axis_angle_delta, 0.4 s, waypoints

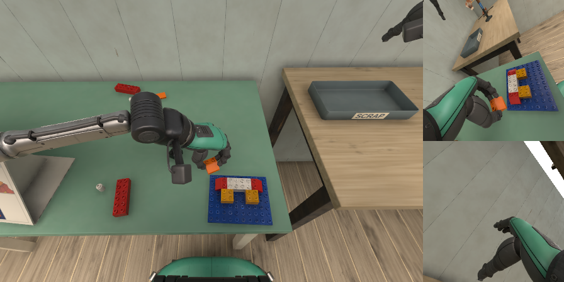R 636 -405 340, 81 -7 -58, 58 -5 82, 96, tips 15 -12 123, 21 106 124, 4 106 125, -13 107 122, -28 104 102. L 392 0 84, 1 0 -100, -41 91 0, 26, tips 15 -24 124, 24 -65 125, 6 -65 125, -10 -43 56, -22 -41 51. Base. Head 0 43. Camera 161 0 491, 59 0 -81, 0 -100 0

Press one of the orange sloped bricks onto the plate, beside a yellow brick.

right position: 0.0 0.0 0.0; ring: 0.0 0.0 0.0
left position: -8.6 -10.9 -0.7; rotation: 0.00 0.01 -1.00 24.7; gripper: 1.1; thumb: 0.3 -2.7 -0.9; index: -0.2 1.5 -0.5; middle: 0.0 1.4 -0.6; ring: 0.0 0.1 0.0; little: 0.0 0.0 0.0
base: 0.0 0.0 0.0
head: -0.1 -0.1
